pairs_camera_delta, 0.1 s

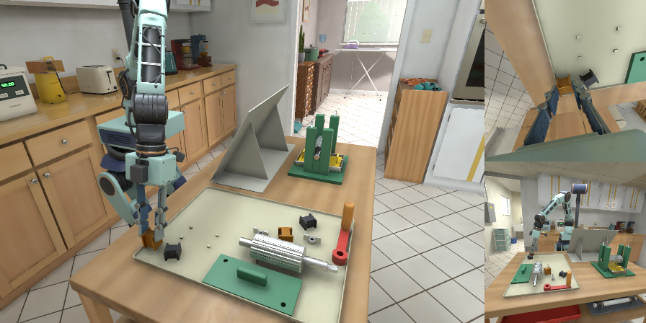R -216 161 661, -7 97 22, 94 14 -32, 32. Base. Camera 487, -3 -90 -44

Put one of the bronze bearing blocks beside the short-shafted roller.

position x=+0 y=-24 z=-11 rotation rx=-0.1 ry=+0.0 rz=+0.0 grip=-10 | base forward=+0 left=+0 turn_left=+0.0
